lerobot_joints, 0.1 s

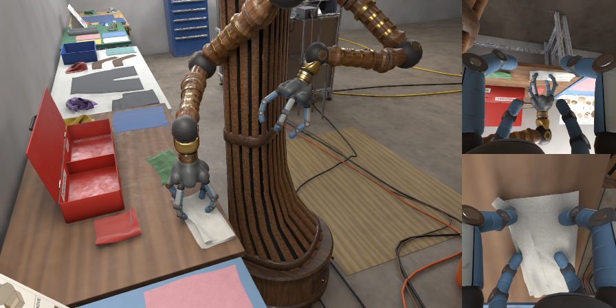R joints 13 -53 58 117 43 -84 -65, -105 -574 869, 0 0 -100, 100 3 0, 94, tips 0 -59 178, 55 0 178, 1 54 178, -59 0 178. L joints -1 54 -111 132 40 -67 -28, 70 -250 1050, -30 -49 -82, 91 13 -40, 100, tips 0 60 179, 60 0 179, 0 -60 179, -60 0 179. Torso joints 532. Base. Camera 443 -1317 1599, -41 76 -51, 89 45 -3
{"right_j1.pos": 13.2, "right_j2.pos": -53.4, "right_j3.pos": 58.4, "right_j4.pos": 117.0, "right_j5.pos": 43.3, "right_j6.pos": -83.9, "right_j7.pos": -64.5, "right_grip.pos": 48, "right_thumb_x.pos": 0.0, "right_thumb_y.pos": -59.4, "right_thumb_z.pos": 177.9, "right_index_x.pos": 55.4, "right_index_y.pos": 0.1, "right_index_z.pos": 178.0, "right_middle_x.pos": 0.5, "right_middle_y.pos": 53.8, "right_middle_z.pos": 178.0, "right_ring_x.pos": -59.1, "right_ring_y.pos": 0.2, "right_ring_z.pos": 178.4, "left_j1.pos": -1.4, "left_j2.pos": 53.7, "left_j3.pos": -111.2, "left_j4.pos": 132.3, "left_j5.pos": 40.0, "left_j6.pos": -66.9, "left_j7.pos": -28.2, "left_grip.pos": 51, "left_thumb_x.pos": 0.0, "left_thumb_y.pos": 59.6, "left_thumb_z.pos": 179.0, "left_index_x.pos": 59.8, "left_index_y.pos": 0.0, "left_index_z.pos": 179.0, "left_middle_x.pos": 0.0, "left_middle_y.pos": -59.8, "left_middle_z.pos": 179.1, "left_ring_x.pos": -59.8, "left_ring_y.pos": 0.3, "left_ring_z.pos": 178.7, "t1.pos": 531.5, "forward.pos": 0.0, "left.pos": 0.0, "turn_left.pos": 0.0}

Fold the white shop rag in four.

{"right_j1.pos": 13.1, "right_j2.pos": -53.5, "right_j3.pos": 58.6, "right_j4.pos": 116.6, "right_j5.pos": 43.6, "right_j6.pos": -83.6, "right_j7.pos": -65.0, "right_grip.pos": 55, "right_thumb_x.pos": 0.0, "right_thumb_y.pos": -64.2, "right_thumb_z.pos": 178.9, "right_index_x.pos": 63.7, "right_index_y.pos": 0.1, "right_index_z.pos": 179.0, "right_middle_x.pos": 0.0, "right_middle_y.pos": 64.9, "right_middle_z.pos": 178.9, "right_ring_x.pos": -63.7, "right_ring_y.pos": 0.2, "right_ring_z.pos": 178.8, "left_j1.pos": -1.4, "left_j2.pos": 53.7, "left_j3.pos": -111.1, "left_j4.pos": 132.3, "left_j5.pos": 40.1, "left_j6.pos": -66.9, "left_j7.pos": -28.2, "left_grip.pos": 51, "left_thumb_x.pos": 0.0, "left_thumb_y.pos": 60.3, "left_thumb_z.pos": 179.0, "left_index_x.pos": 60.0, "left_index_y.pos": 0.0, "left_index_z.pos": 179.0, "left_middle_x.pos": 0.0, "left_middle_y.pos": -60.0, "left_middle_z.pos": 179.1, "left_ring_x.pos": -60.1, "left_ring_y.pos": 0.3, "left_ring_z.pos": 178.7, "t1.pos": 531.4, "forward.pos": 0.0, "left.pos": 0.0, "turn_left.pos": 0.0}
